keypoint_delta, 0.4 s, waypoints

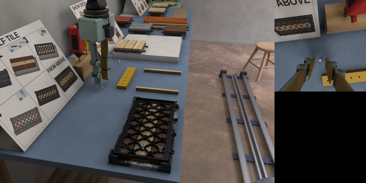R -147 435 890, -1 100 0, 46 0 89, 37. Camera 452, 0 50 87, 100 1 0

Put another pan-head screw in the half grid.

R500516499507500516493499488
